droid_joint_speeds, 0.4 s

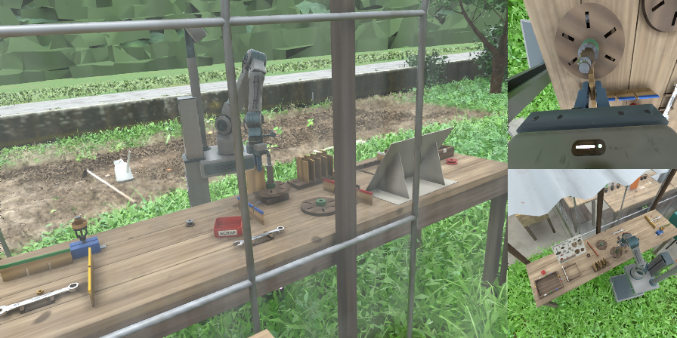R joints 44 31 -47 123 34 41 51, 106 -407 969, 0 0 -100, 25 -97 0, 12. Torso joints 572. Base. Camera -288 -1989 1464, 22 93 -29, 96 -25 -9

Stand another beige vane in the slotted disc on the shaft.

[-0.01, -0.01, -0.02, 0.00, -0.02, 0.02, 0.01, 0.74, 0.000, 0.000, 0.000, 0.000]
